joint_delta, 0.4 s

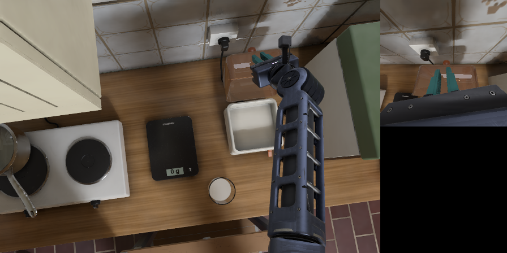R joints -104 31 -31 88 56 36 -60, 212 817 302, -14 64 -75, 98 22 0, 14. Camera -19 532 1156, 1 14 -99, 99 -14 -1

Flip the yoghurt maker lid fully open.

R514396539602546439418561
